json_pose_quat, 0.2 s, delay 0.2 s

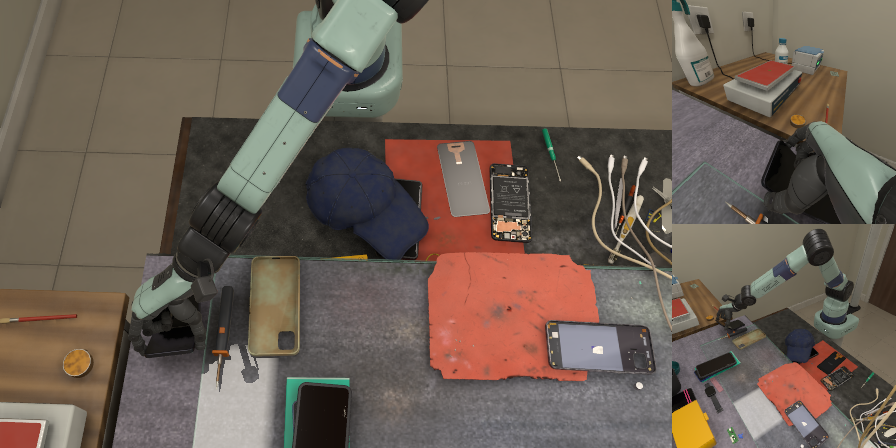R 628 -251 49, 50 7 -87, 15 -99 0, 45, tips 15 5 124, 15 86 125, 6 44 68, -10 40 59, -21 40 54. Camera 869 3 975, -44 -1 -90, -3 100 0
{"arm": {"position": [0.628, -0.251, 0.049], "rotation": [0.019, -0.963, -0.070, -0.259], "gripper": 0.045, "thumb": [0.015, 0.005, 0.124], "index": [0.015, 0.086, 0.125], "middle": [0.006, 0.044, 0.068], "ring": [-0.010, 0.040, 0.059], "little": [-0.021, 0.040, 0.054]}}

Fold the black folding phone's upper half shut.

{"arm": {"position": [0.608, -0.258, 0.124], "rotation": [0.023, -0.952, -0.069, -0.299], "gripper": 0.026, "thumb": [0.016, 0.022, 0.124], "index": [0.016, 0.070, 0.124], "middle": [0.006, 0.044, 0.064], "ring": [-0.010, 0.041, 0.057], "little": [-0.021, 0.041, 0.052]}}
